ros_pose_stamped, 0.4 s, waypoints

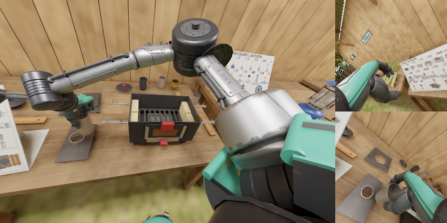R 583 -75 161, 1 -1 -100, 87 -50 1, 47, tips 15 16 125, 24 77 125, 6 79 125, -10 42 56, -22 42 51. L 482 436 426, 47 -1 -88, -88 0 -47, 47, tips 15 -16 124, 24 -77 125, 6 -77 126, -10 -40 66, -22 -39 59. Base. Head -43 32. Camera 176 -61 533, 47 -58 -66, -66 -73 17
right_pose: {position: {x: 0.5834, y: -0.0747, z: 0.1611}, orientation: {x: 0.866, y: 0.500, z: 0.001, w: 0.005}}
right_gripper: {position: 0.0469}
right_thumb: {thumb_x: 0.0147, thumb_y: 0.0158, thumb_z: 0.1245}
right_index: {index_x: 0.0237, index_y: 0.0768, index_z: 0.1253}
right_middle: {middle_x: 0.0056, middle_y: 0.0786, middle_z: 0.1251}
right_ring: {ring_x: -0.0100, ring_y: 0.0422, ring_z: 0.0560}
right_little: {little_x: -0.0220, little_y: 0.0423, little_z: 0.0508}
left_pose: {position: {x: 0.4818, y: 0.4364, z: 0.4256}, orientation: {x: -0.686, y: 0.686, z: -0.176, w: 0.168}}
left_gripper: {position: 0.0466}
left_thumb: {thumb_x: 0.0150, thumb_y: -0.0158, thumb_z: 0.1245}
left_index: {index_x: 0.0240, index_y: -0.0773, index_z: 0.1255}
left_middle: {middle_x: 0.0061, middle_y: -0.0774, middle_z: 0.1256}
left_ring: {ring_x: -0.0097, ring_y: -0.0400, ring_z: 0.0659}
left_little: {little_x: -0.0217, little_y: -0.0391, little_z: 0.0593}
base: {forward: 0.0000, left: 0.0000, turn_left: 0.000}
head: {pan: -0.750, tilt: 0.551}

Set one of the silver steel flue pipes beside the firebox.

right_pose: {position: {x: 0.4870, y: -0.0800, z: 0.1322}, orientation: {x: 0.866, y: 0.500, z: -0.005, w: 0.002}}
right_gripper: {position: 0.0322}
right_thumb: {thumb_x: 0.0188, thumb_y: 0.0559, thumb_z: 0.1115}
right_index: {index_x: 0.0216, index_y: 0.0555, index_z: 0.1204}
right_middle: {middle_x: 0.0053, middle_y: 0.0573, middle_z: 0.1183}
right_ring: {ring_x: -0.0105, ring_y: 0.0417, ring_z: 0.0566}
right_little: {little_x: -0.0216, little_y: 0.0423, little_z: 0.0506}
left_pose: {position: {x: 0.4813, y: 0.4364, z: 0.4255}, orientation: {x: -0.686, y: 0.686, z: -0.176, w: 0.168}}
left_gripper: {position: 0.0467}
left_thumb: {thumb_x: 0.0149, thumb_y: -0.0159, thumb_z: 0.1245}
left_index: {index_x: 0.0240, index_y: -0.0780, index_z: 0.1255}
left_middle: {middle_x: 0.0060, middle_y: -0.0781, middle_z: 0.1256}
left_ring: {ring_x: -0.0097, ring_y: -0.0401, ring_z: 0.0660}
left_little: {little_x: -0.0215, little_y: -0.0391, little_z: 0.0593}
